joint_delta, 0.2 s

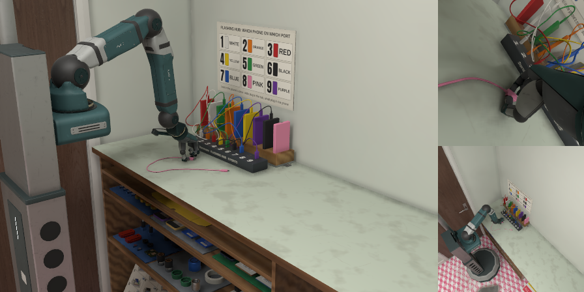R joints -12 63 111 -33 -9, 563 119 -5, 7 -8 -99, 94 33 4, 5, tips 18 32 105, 18 61 107, 6 43 72. Torso joints 741. Base. Camera -550 -1573 732, 56 76 -32, 80 -60 -1

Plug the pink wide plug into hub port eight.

R500493506501499497t500502499i501498500m500500498 B500500500
